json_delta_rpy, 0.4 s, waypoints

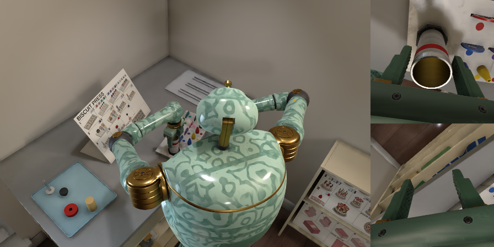R 366 -225 105, 1 0 -100, -6 100 0, 58. L 455 6 105, 0 0 -100, 61 -79 0, 59. Base. Camera -416 314 1215, 63 -26 -73, -37 -93 2

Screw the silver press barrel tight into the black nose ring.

{"right": {"position": {"x": -0.1, "y": 0.2, "z": 0.1}}, "left": {"position": {"x": 0.2, "y": -0.2, "z": 0.1}, "rotation": {"roll": 0.0, "pitch": 0.6, "yaw": 51.9}}, "base": {"forward": 0.0, "left": 0.2, "turn_left": 0.0}}
